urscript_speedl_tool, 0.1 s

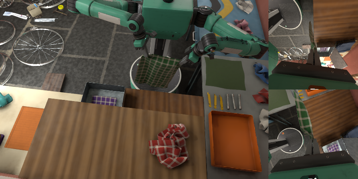R 62 877 700, 29 92 -24, -35 -13 -93, 3. L 271 907 660, -49 87 5, -31 -12 -94, 2. Base. Camera 1277, -1 88 47, 100 1 0

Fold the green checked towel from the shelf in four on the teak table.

speedl(in_tool([-0.028, -0.027, 0.021, 0.17, 0.13, -0.50]), a=5) # right
rq_move(243) # right
speedl(in_tool([-0.012, -0.049, -0.033, 0.01, 0.20, 0.09]), a=5) # left
rq_move(255) # left
set_base([0.000, 0.000, 0.00])
